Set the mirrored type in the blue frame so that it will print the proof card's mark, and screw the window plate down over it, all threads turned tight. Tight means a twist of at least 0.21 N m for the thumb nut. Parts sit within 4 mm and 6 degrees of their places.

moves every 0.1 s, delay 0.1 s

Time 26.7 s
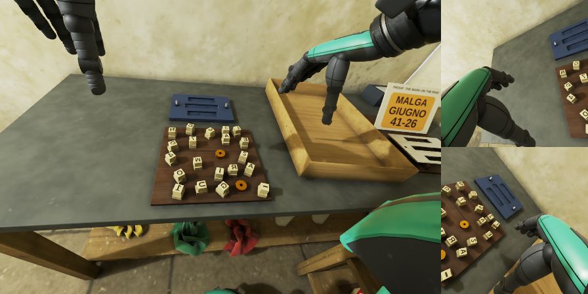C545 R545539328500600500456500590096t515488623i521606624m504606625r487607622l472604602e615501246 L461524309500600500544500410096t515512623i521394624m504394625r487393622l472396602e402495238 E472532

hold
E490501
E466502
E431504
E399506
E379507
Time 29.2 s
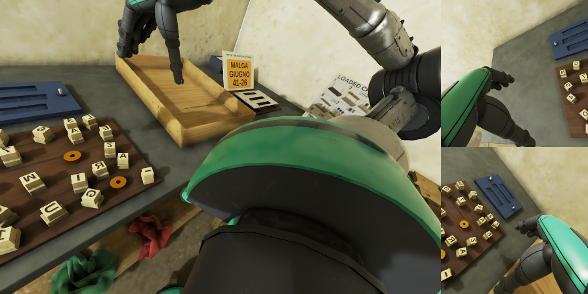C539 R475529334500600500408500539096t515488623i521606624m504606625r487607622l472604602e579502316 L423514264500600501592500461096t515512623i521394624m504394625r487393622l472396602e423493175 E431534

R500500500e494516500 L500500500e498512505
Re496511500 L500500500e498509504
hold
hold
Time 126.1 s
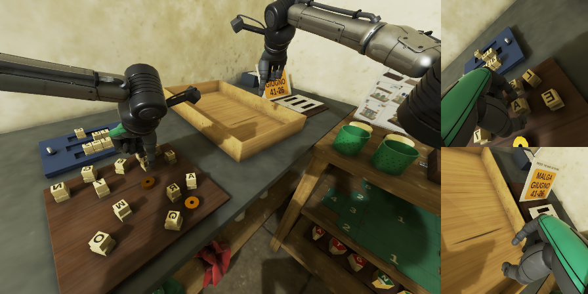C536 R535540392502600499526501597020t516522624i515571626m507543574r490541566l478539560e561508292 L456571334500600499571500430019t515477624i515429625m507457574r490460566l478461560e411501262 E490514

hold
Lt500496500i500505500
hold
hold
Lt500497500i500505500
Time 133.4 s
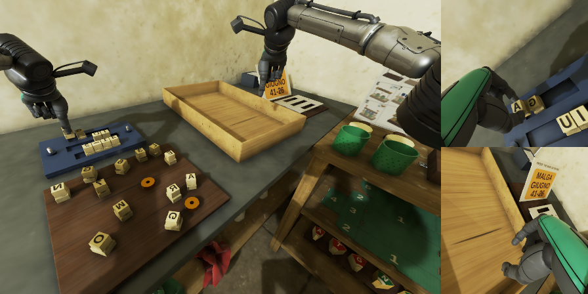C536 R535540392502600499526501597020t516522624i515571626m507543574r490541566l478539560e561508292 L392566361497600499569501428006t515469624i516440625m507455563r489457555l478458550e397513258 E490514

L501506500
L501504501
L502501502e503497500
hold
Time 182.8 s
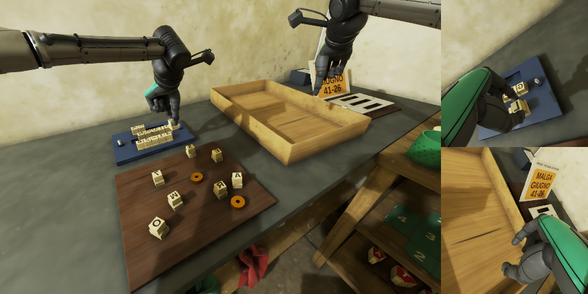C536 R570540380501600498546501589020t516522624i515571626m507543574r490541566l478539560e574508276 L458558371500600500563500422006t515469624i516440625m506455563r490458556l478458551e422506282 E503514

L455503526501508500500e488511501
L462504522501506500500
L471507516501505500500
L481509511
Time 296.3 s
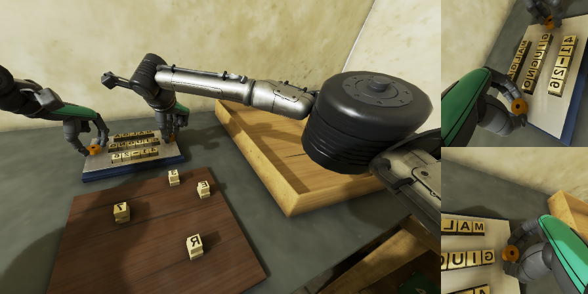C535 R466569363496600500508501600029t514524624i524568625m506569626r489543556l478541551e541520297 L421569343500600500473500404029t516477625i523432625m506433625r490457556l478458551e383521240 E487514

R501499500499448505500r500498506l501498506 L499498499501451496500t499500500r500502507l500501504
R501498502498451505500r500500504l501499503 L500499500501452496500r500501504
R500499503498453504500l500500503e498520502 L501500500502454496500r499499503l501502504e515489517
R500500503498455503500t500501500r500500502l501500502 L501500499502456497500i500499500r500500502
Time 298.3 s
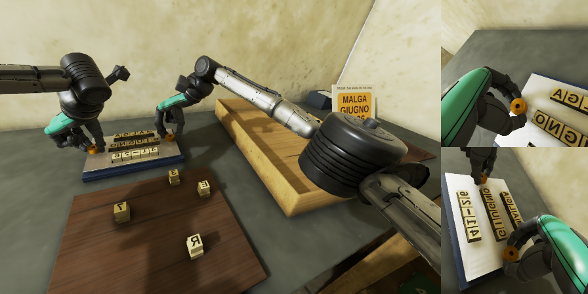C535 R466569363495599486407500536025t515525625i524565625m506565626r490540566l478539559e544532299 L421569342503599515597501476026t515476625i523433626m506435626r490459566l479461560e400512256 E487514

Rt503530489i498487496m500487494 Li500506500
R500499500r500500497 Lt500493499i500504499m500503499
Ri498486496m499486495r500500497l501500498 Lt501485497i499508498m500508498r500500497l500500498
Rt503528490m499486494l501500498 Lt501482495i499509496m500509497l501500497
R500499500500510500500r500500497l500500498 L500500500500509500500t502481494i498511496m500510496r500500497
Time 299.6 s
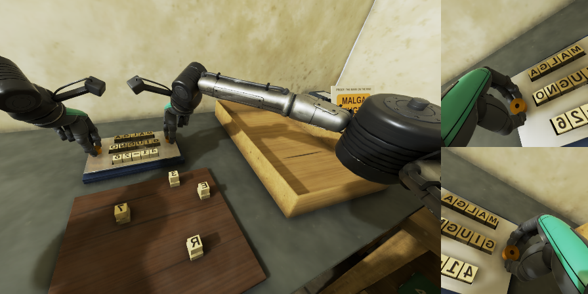C535 R466570363485599497477500597021t513529624i524565625m506565626r490541557l478541552e554524299 L421570343514599505535500406021t516472624i524436625m505436625r490459559l479460553e384518240 E487514

R499499498499549500500 L499500500500548499500r499499498
R499499498499543500500t506528490r499502499 L500500500500542499500
R499499498500526499500 L500500500500525499500
R500499499500510499500 L501500499500510499500
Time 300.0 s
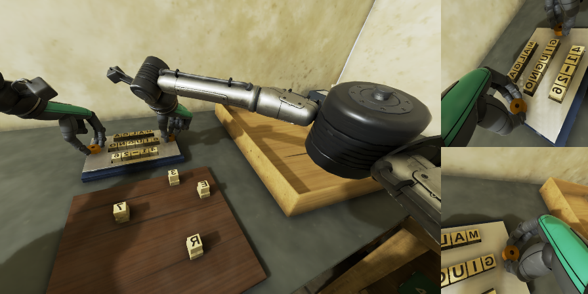C535 R466569362485599507540500592021t513528624i525564625m506565625r490542556l478541551e539522297 L421569342514599496472500404021t516472624i524436625m505436625r490458556l478459551e383524240 E487514

Lt501475491i498513496r500499499l500499500
Rt507528490 Lt500482494i499510497m501509496
Rt507525491i497488496m500487495
R500498499t503512497i499495499m500494498 L500499499t500491498i499505499m500504499
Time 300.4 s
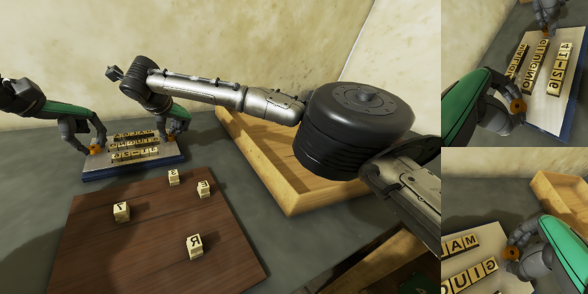C535 R466569362487599508548499588021t513528624i525564625m506565625r489543556l478542551e536522296 L421569343514599495464501407021t516472624i524436625m505436625r490458556l478458551e383525241 E487514

Rt499500500i501500500m500501500 Lt501500500i499500500m499500500r500501500l500501500
R499497499499499500500t499499500i500501500 L500498499499498500500t501501500i499499500m499499500
R499497499499497500500t499498500i500501500m500501500e502495499 L500498499500496501500t501501500i500498500m500499500
R500499500500484500500t500498500i499502500m500502500 L500499499500484501500t500502500m500498500
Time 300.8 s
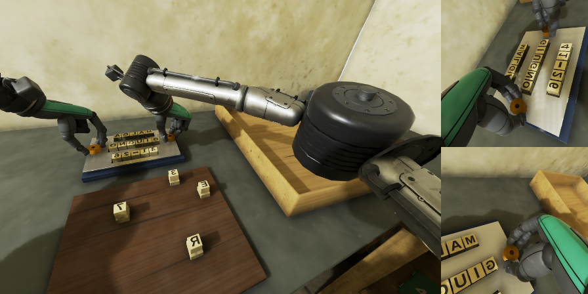C535 R466569362487599507548500588025t513527625i525566626m506567626r489543556l478542551e536522296 L421569342514599495464500407024t515474624i524434626m505434625r490458556l478459551e383525241 E487514

R501501500500468500500t500496500i500503500m500503500 L499499498500468500500t500504500i500497500m500497500
R502502501500456501500t501495500i499506500m500505499r500498504l501499504 L500499498500456500500t500505500i500494500m500494500r500502503l501501504
R502501501500452501500i499504500m500504499l500499503e541508505 L501499499500452501500t500503500i499494499r500501506l501501503
R501500501500451500500t501498500m500502500r500498507l501498506 L501500500500451501500i500497499m501497500r500501505l501501506e508489509
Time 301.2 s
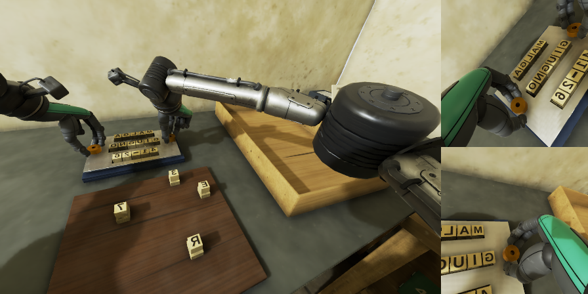C535 R466569363485599502512500599032t513523624i525569626m506570626r489543556l478541551e547523298 L421569342515599500501500400031t515477624i524431626m505431625r490459556l478459552e382522238 E487514

R500500501501451500500t501500500l500499503 L501499499501451500500r500498505
R500500502501451501500r500500504l500500503 L501499499501450500500i500501500r500499504
R500500503500452501500l500500502 L501499499500451501500r500500504l500500502
R500500502500452501500r500500502 L502500499499452501500
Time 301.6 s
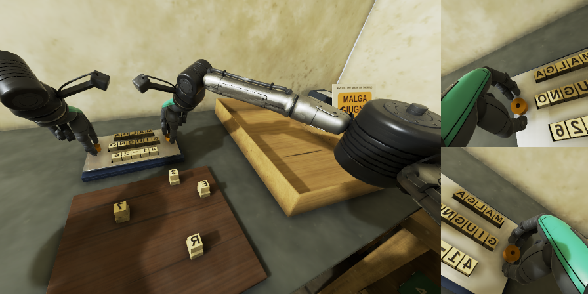C535 R466569362488599492447500585035t515521624i524572626m506573626r490541563l478540557e556528299 L421569342512599510563500423036t515479624i524428625m506428625r490459563l478460557e387517244 E487514

R499501502500453500500 L502501499499453501500l500500501e534493534
R499501501501466500500l501500501 L502501499499465500500l501500501e529490525
R499500499501483500500r500499501 L502500499500483500500
Rl501500501
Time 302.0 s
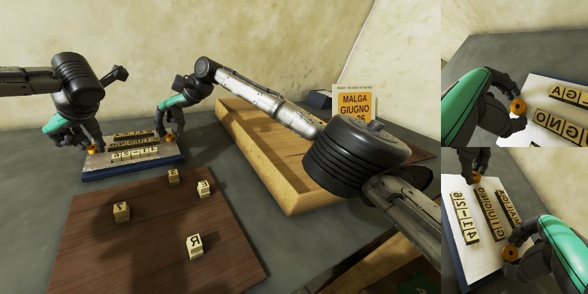C535 R466570363494599486408500539035t515522624i524572626m506572626r490541565l478539558e545533299 L421569342504599515596500473035t515479624i523428625m506428625r490460566l478460559e398514255 E487514

Ll500501501
R500500500
hold
Rt500502500i500498500m500498500 Lm500501500
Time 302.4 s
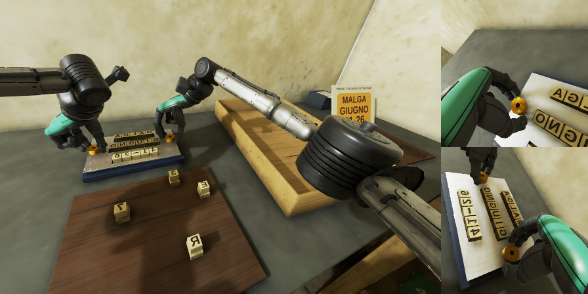C535 R466570363495599486406500535035t515522624i524572626m506572626r490540566l479539559e543533299 L421570342504599515597500476035t515479624i523428625m506428625r490460566l479461560e399514256 E487514

Rt500505500i500494500m500494500 Lt500496500i500504500m500505500
Rt500505500
Rt500505500i500494500m500494500 Lt500496500m500505500
Rt501500500i500494500m500494500 Lt500496500i500504500m500505500
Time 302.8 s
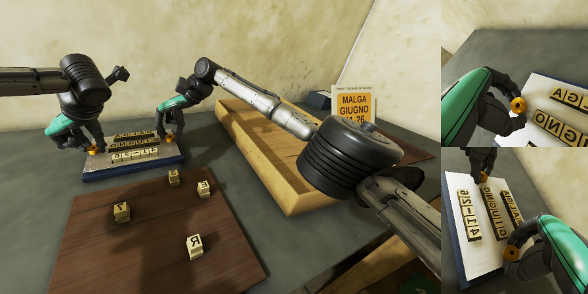C535 R466570363495599486407500536027t515525625i524567626m506567626r490540566l479539559e544533299 L421570342504599515597500476028t515475624i523431625m506432625r490460566l478461560e399514256 E487514

Ri500499500m500494500 Lm500505500
Rt501509498i499495498m500496498 Lt499500500i500504500m500500499
Rt501521494i499491497m500493496r500501498l500500498 Lt500494498i500502499m500503498l500500499
Rt503530489i498486495m500488493r500500497 Lt501482495i499506498m500508496r500500497l501500498
Rt503530489m500487494l501500497 Lt503473491i498511496m499513495l501500497
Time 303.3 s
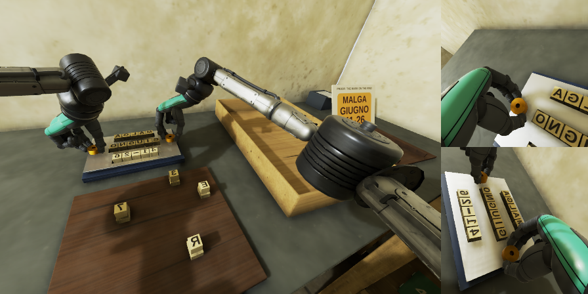C535 R466570363495599486407500536023t515526624i524564625m506564626r490540565l479539559e544533299 L421570342504599515597500476025t515474624i524434625m506434625r490460566l478461560e399514256 E487514

R500499500i498486495r500500497 L500499500t503474491i498512496m499513495r500500497
R500499500500513500500t502528490r500500497l501501498 L499499500500513500500i498513496m499514495r500500497l501499497
R501499499500531501500l501500498 L498499501500530500500t503475491r500500497
R501498498500543501500r500500497l500500498e538487501 L498499501500543500500l501499498
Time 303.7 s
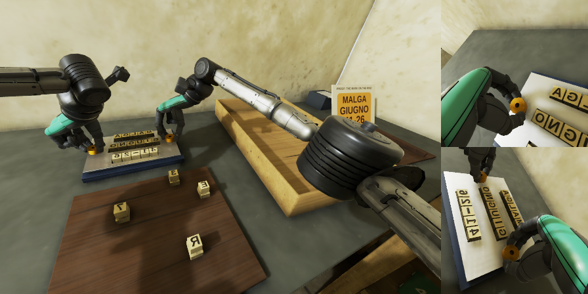C535 R466570363494599486409500541022t516527624i524564625m506564625r490540562l479540556e545533299 L421570342504599514596500471021t515471624i523434625m505435624r490460562l479461557e398514255 E487514

R501499498500547501500 L498500501500547500500t502474491r500500497l500500498
R501499498499548501500t505528490m499486494r500501497l500500498 L498500501500549500500e475508471
R500499498499549501500e495489499 L499500501500549499500m500511496r500499497l500500498
R500499498499550500500 L499500501500549499500
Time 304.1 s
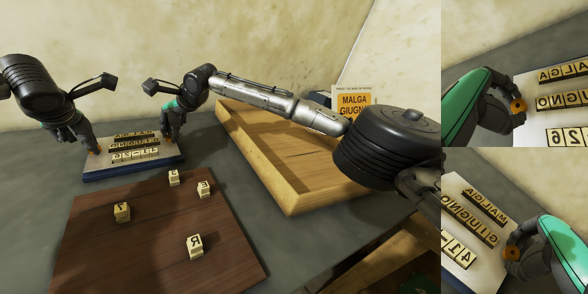C535 R466570363487599493450499587021t513528624i525564625m506565625r490540559l479540554e556527299 L421570342511599509560500420021t517472624i523434625m505437624r490460559l479460554e387517244 E487514

R500498499499550500500t506527491r500501498l500501498 L500500501500549499500t500474490l500499498
R500498499499549500500 L500501501500548499500
R500498499500548500500 L500501501500548500500t499474490r499499499
R500498499500538500500t506528490i497486495r500502499l500501499e460495493 L501500501501538500500
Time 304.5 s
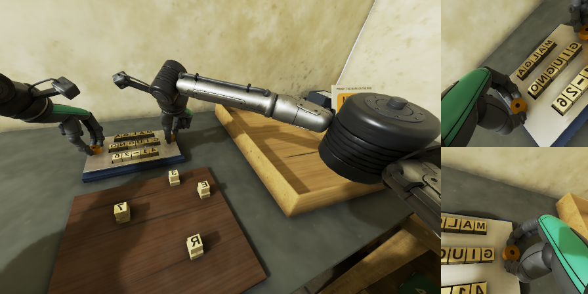C535 R466570363485599502516500599021t513528624i525564625m506565625r490541557l478541551e547525299 L421570343515599499498499400021t517472624i523434625m505436625r490459557l479460552e382523239 E487514

R500498499500521500500 L501500500501520500500l500499499
Lr500499499
L501500500500501500500
Lt498481494i500508498m501508497r500499499
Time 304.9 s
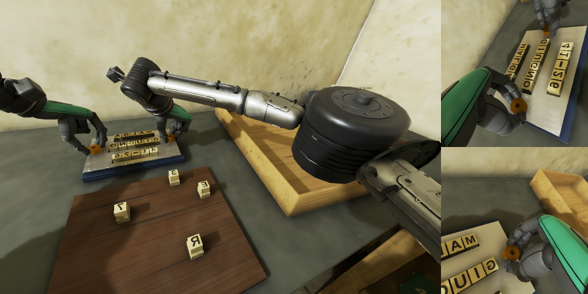C535 R466570363486599508548500588021t514528624i525564625m506565625r490543556l478542551e537523297 L421569343514599495465500406021t516472624i523434625m505436625r490458556l478459551e383526241 E487514

hold
Rt505521493i498489497m500489496 Lt499484495i499507498m501507497
R500497500t502507498i499496499m500496499 Lt500494498i499502499m500503499
Rt500499500i500501500m500501500 L500499499t501500500i499499500m499500500
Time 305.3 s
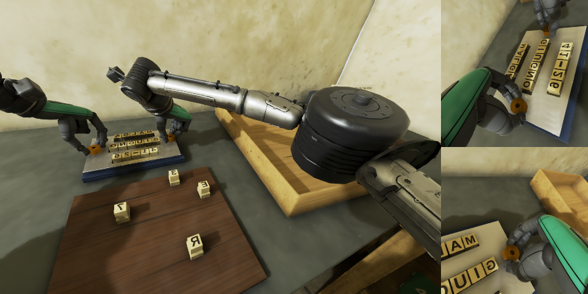C535 R466570363487599508548500588021t514528624i525564625m506565625r490543556l478542551e536524297 L421570343514599495464500407022t515472624i524434625m506436625r490457556l478458551e383526242 E487514

R500496500500499500500t500499500i500501500m500501500 L500498499500498500500t501501500i500499500m499499500
R500497499500494500500t500499500i500502500m500502500 L500498499500494500500t501501500i500498500m499498500
R501499499500479500500t500499500i500503500m500502500 L500499499500479500500t500502500i500498500m500498500
R501502500500463500500t500495500i500506500m500505500r500499501l500499501 L500499498500464501500t500505500i500495500m500494500r500501502l500501501
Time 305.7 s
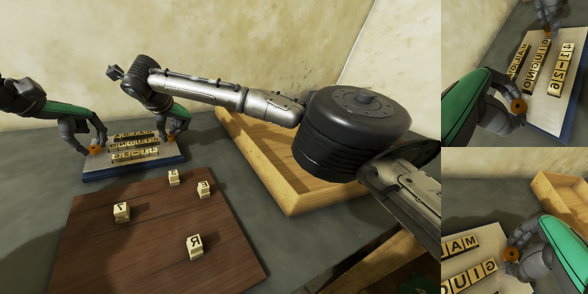C535 R466569363486599507546500589026t514525624i525565625m506567626r490543556l478542551e537523297 L421569343514599495467500405026t516475624i523433625m505434625r490457556l478458551e383526241 E487514

R501502500500454500500t501495500m500506499r500499502l501497503e542506506 L502499498500454501500l500501503
R501501500500450500500t501497500i499504500m500504499r500498506l500499504 L502499499500450501500t500503500m501496500r500501505
R500500501500449500500r500499504l501499503 L501499499500449500500i500500501r500501503l501501506
R500500502500450501500r500497504l501500506 L500499499501450500500r500501507l501500504e517485521
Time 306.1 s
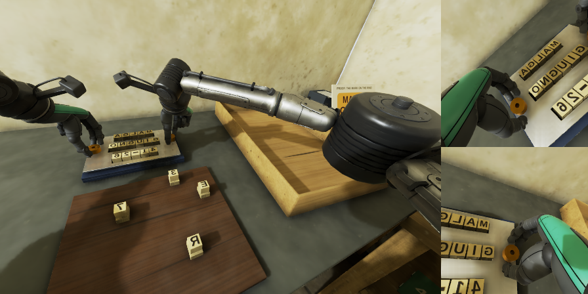C535 R466569363486599498490500599036t514521624i525571625m506573625r490542558l478539553e552525299 L421569342514599503524500403035t515479624i523428625m505428625r490458558l478460553e383521239 E487514

R500500502501451501500m500499500r500499505 L501499499501451501500t500499500r500501505l500500502
R500500502501451501500 L501499499500451501500r500501505l500500502
R499501502500452500500r500501503l500500502 L502500499499452501500r500500502e533492535
R499502501500457500500 L502501499499457500500
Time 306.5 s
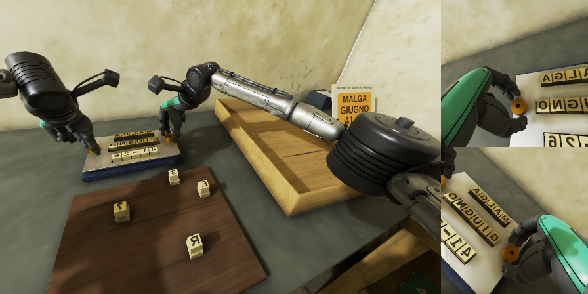C535 R466569363490599489429500570036t514521624i524572625m506572625r490540564l479539559e554532299 L421569342509599513580500439035t515478624i523429626m506428625r490460565l478460557e390516248 E487514

R499501500501473501500r500500501 L502500499500473501500l501500501
R499500499501489500500 L501500499499489500500
R500499499
Ll500501501
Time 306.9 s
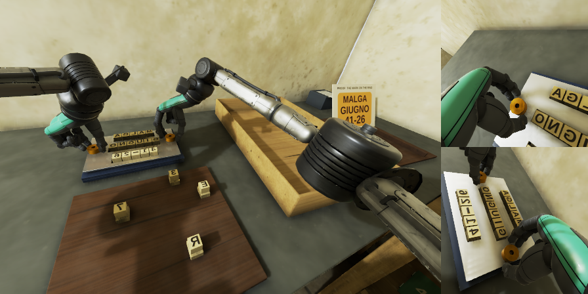C535 R466570363494599486407500536036t514521624i524572625m506572625r491540566l479539560e544534299 L421569342503599515597500476034t516478624i523429626m506428625r490460566l479460558e399515256 E487514

L500500499500500500500
hold
Rt501504500i500496500m500497500 Lt499498500i500504499m500503500
Rt501505500i500495500m500496500 Lt499496500i500506499m500505500
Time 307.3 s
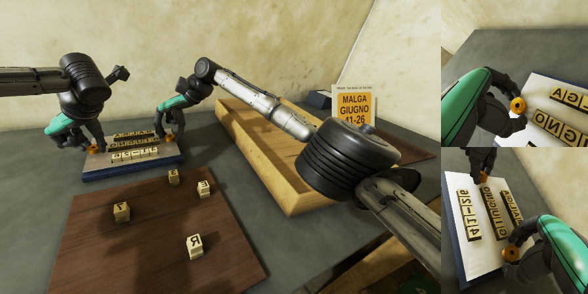C535 R466570363495599486407500536036t514521624i524572625m506572625r491540566l479539560e543534299 L421569342504599515597500476034t516478624i523429626m506428625r490460566l478461559e399515256 E487514

Ri500495500m500496500 Li500505500
Rt500504500i500494500m500496500 Lt500496500i500504500m500505500
Rt500499500i500495500m500496500 Lt500497500i500498500m500505500
Ri500494500m500496500 L501500500t500501500m500502500
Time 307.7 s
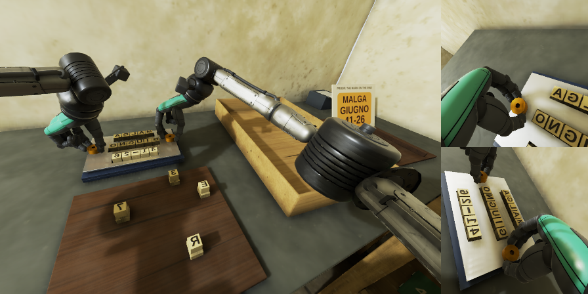C535 R466570363495599486407500536027t515525624i524566626m506567625r491540566l479539560e543534299 L421569342504599515597500476026t515475624i523433625m506433625r490460566l478461559e399515256 E487514

Ri500500499m500496501 Lt501491498i500506499m500504498r500500499l501500499
Rt501509498i499496498m500498499 Lt502482495i499511498m500508496r500500497l501500497
Rt502520495i498491497m500494497r499500498l500500498 Lt501488497i499508498m500505497
Rt502526492i498487496m500490495r500500497l501500497 Lt501486496i499507498m500506497r500500497
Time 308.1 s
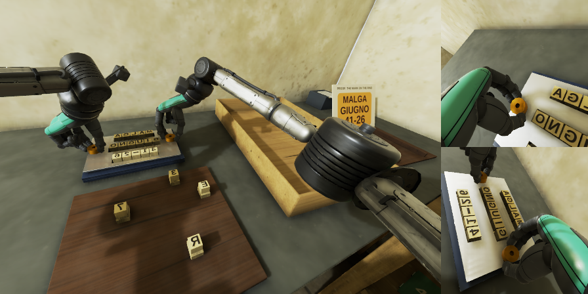C535 R466570363495599486407500536025t515524624i524565625m506564626r491540566l479539560e543534299 L422570342504599514597500476023t515473624i524434625m506435625r490460565l479461558e399515257 E487514

R501499500500504500500t501520494i498489497m500492496 L500499500500504500500t502484495i499508497m500508497r500500497l501499497
R501499500500520501500i498488497r500500497l501501497e525497503 L499499500500520500500t502483495i499509497
R501499499500536501500t501520494m500491496r500500497 L499499501500536500500r500500497
R501499498500545501500t502524493i498487496m500491496l500500498 L499499501500545500500i499509498r500500497l500500498e471504470
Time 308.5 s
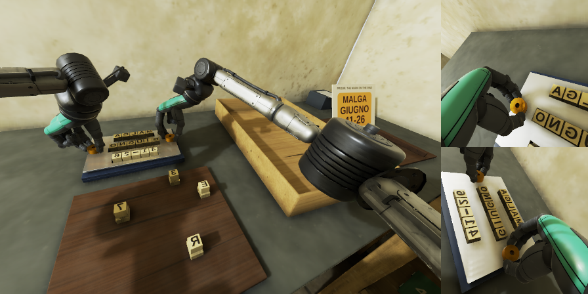C535 R466570363493599487411500545022t515526624i524563625m506564624r491540563l479539557e547534299 L421570342505599514594500466022t515472624i524434625m506435624r490460561l479460555e397515255 E487514

R501499497499548500500t503526492i498486495m499489496r500500497l500500498 L499500501500548500500l500500498
R501499497499549500500t505527491i498485495m499488495l500500498e503488499 L499500501500549499500
R500499498499550500500r500501497l500501498 L499500501500550499500r500499498l500499499
R500499498500551500500t507525491i497484494m500486494l500501498 L499500501500550499500
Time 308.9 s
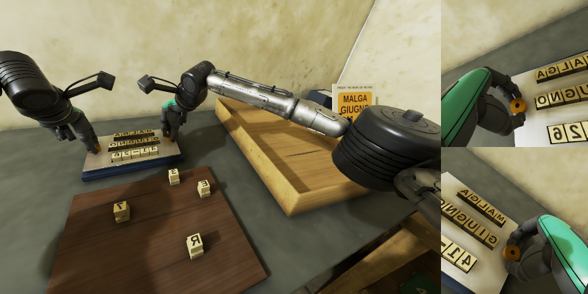C535 R466570363487599493456500590021t512529624i524564626m506565625r491540559l479540554e556529299 L421569342512599507554500416022t515473624i524435625m506435624r490460558l479460553e386518243 E487514

R500499498500551500500 L500500501500550499500
R500499499500550500500r499501499l500501498 L500500501500549500500r499499499l500499499e498513500
R499498499499545500500 L501500501501545500500t503478493i498511497m499509497
R500498499500530500500 L501500500501529500500t503476492i498512496m499511496r499499499
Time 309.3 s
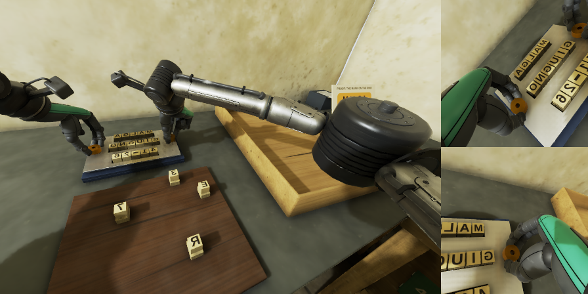C535 R466570363485599504524500597021t513528624i525563625m506564624r490541557l479541552e545526299 L421569343515599497489499401022t515473624i524435625m506435624r490459557l479459552e382524239 E487514

R500498499m500489496r500501499 L501500499501513499500t503474491i498513496r500498499
Lt502474491
R500498499 Lt501477493i499512497m500509497
Lt502475491i499513496m500510496
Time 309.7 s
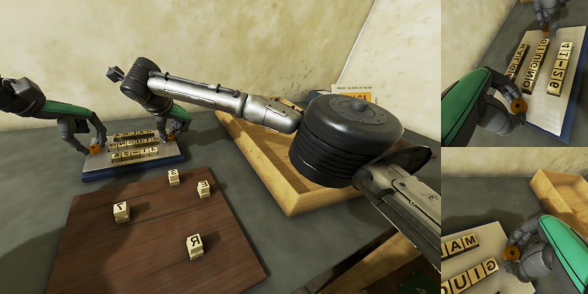C535 R466570363486599508549499587021t513527624i524563625m506564625r490542556l478542551e537526297 L421569343514599495464501407021t516472624i523435625m506436624r490457556l478458551e383526241 E487514

Rt504514497i498492498m500494498 L501499499t501487496i499507498m500505498
R500497499t500499500i500499500m500499500 Lt501500500i499500500m500501500
Ri500501500m500501500 L501498499499499501500t500501500i499499500m500499500
R500497499500498500500t500499500i500501500m500501500 L501498499500497501500t500501500i500498500m500499500
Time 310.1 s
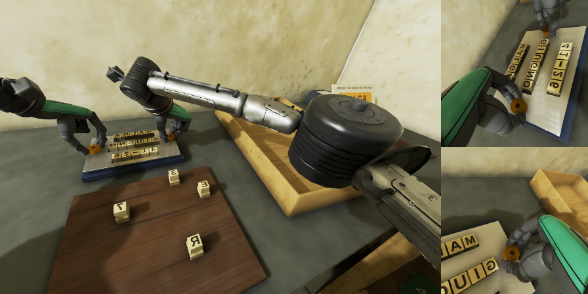C535 R466570363487599508549500587023t513527624i525564626m506565625r490542556l478542551e536526297 L421569343514599495464501407023t515473624i523434625m506435625r490457556l478458551e383526241 E487514

R500497499500487500500t500499499i500502499m500502499e515495502 L500498499500487500500t500501500i500498500m500498500
R500499500500469500500t500498499i500502499m500502499 L500499498500470500500t501502500i500497500m500498500
R501501500500456500500t501495500i499508499m500506499r500500503l500499503 L500499498500456501500t501504500i500497500m500496500
R502501500500450500500t501496501i499507500m500506500r500499504 L501499499500450501500t501503500m500497500
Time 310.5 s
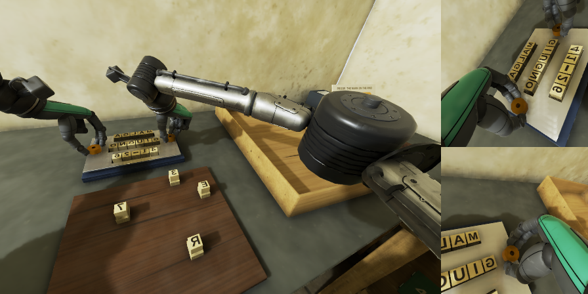C535 R466569363486599505531500595027t513525624i525566625m506568625r490542556l478542551e542525298 L421569342515599497483499402028t515475624i523431625m506433625r490457556l478458551e382524240 E487514

R501501501500449500500t502498501i499505501m500504501r500497505l501498506 L501499500501449500500t500502500r500501501
R500500502500449500500m500500501r500499506l500499504e522513501 L501500499501450500500i500499500m500499500r500500503l501502503
R500500502500450500500i500499500l500500503 L501500499500451501500m500499500r500502505l500502505
R500500502501451501500m500499500r500501503l500500502 L501499499500451501500t499500500i501499500r500501503l500501504e526488531
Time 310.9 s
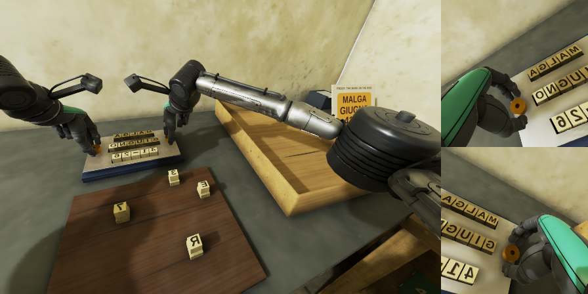C535 R466570363487599494462500593037t515521624i524573626m506573625r490540562l479540556e555530299 L421569342514599507549500413033t516478624i523429625m506430625r490458557l478459552e384520242 E487514

R500501502501452501500r500500502 L502499500500452501500m501499500r500503504l500501502
R499501503501453500500r500500502l500500502 L502500499500453501500r500502504l500500502e533492533
R499501501500465500500l500500501 L502501499499466501500
R499501499500483500500 L501500499499483501500
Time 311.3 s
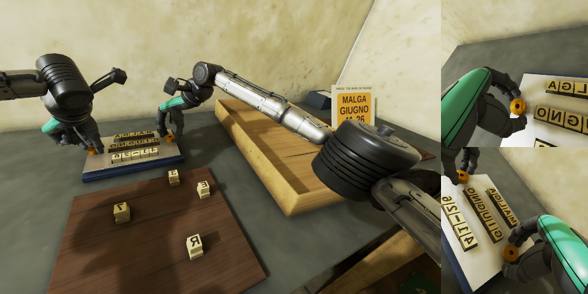C535 R466570363493599487413500549035t515521625i524572625m506572625r490540565l478540558e548535299 L421569343506599515592500461034t515478624i524428625m506429625r490460562l478461556e395516253 E487514

Rl501499501 Lr500500502l501500502
R501499499501500500500
hold
Lr500499501l500500501
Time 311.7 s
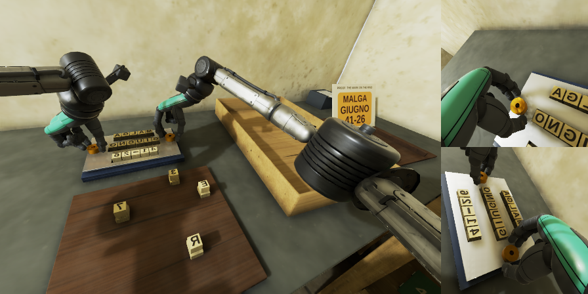C535 R466570363494599486406500535035t515521625i524572625m506572625r490540566l479539560e543534299 L422569342503599515597501476034t515478624i524428625m507428625r490461565l479461558e399515257 E487514

hold
Rt500502500m500499500 Li500501500m500501500
Rt500505500i500496500m500495500 Lt500496500i500505500m500505500
Rt500505500
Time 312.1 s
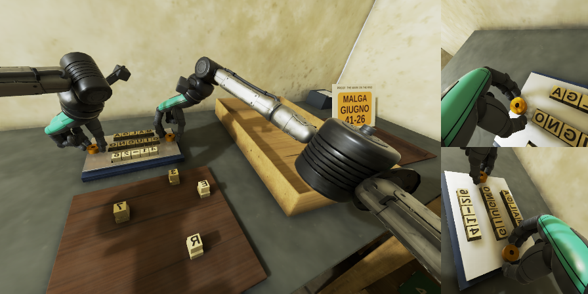C535 R466570363494599486407500536034t515522625i524572625m506572625r490540566l479539560e544535299 L422569342503599514597501475034t515478624i524429625m507429625r490460566l478461559e399515257 E487514

Rt500505500i500496500m500495500 Li500505500m500505500
Rt500500499i500495500m500495500 Lt500497500i500505500m499500500
Rt500499500m500495500 Lt500497501i500501500
Ri500495500m500497500
Rt500507499i499498500m500497499 Lt500495499i499505499m500504499
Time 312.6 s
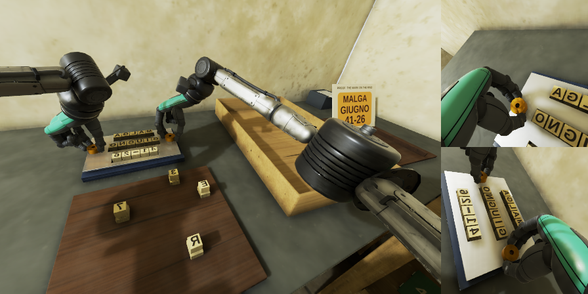C535 R466570363494599486407500536026t515524624i524565625m506565626r490540566l479539560e544535299 L422569342503599514597501475026t515474625i524433626m506432625r490460566l478461559e399515257 E487514

Rt501519495i499493497m500492496r500500497l500500498 Lt501484495i498511497m500509497r500500497l501500498
Rt503528491i498488496m499487494l501500497 Lt502475490i498516495m500514495
Rt503528490i498487495m499487494r500500497 Lt502474490i498516495m500513495r500500497l501500497
R500498499500512500500i498486495m499487494r500500497l501501497 L499499500500512499500i498516495m500513495r500500497
R500498499500530500500r500500497 L499499500500529499500t501482495i498512497m500510497r500500497l500500498
